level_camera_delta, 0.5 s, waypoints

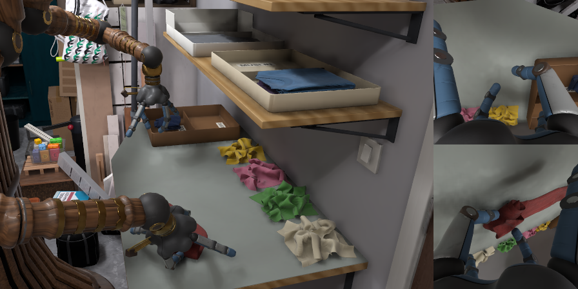R -75 715 921, 19 77 61, 23 -64 73, 47, tips 0 -33 179, 146 0 157, 0 34 179, -143 0 160. L -236 608 1520, 0 100 0, -84 0 54, 44, tips 0 31 179, 145 0 159, 0 -32 179, -146 0 157. Camera 1552, 1 41 91, 100 -3 0

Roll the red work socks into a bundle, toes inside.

R501505503500500500483t500510500i500500500m500491500r497500497 L500500500i502500498m500500500r499500500
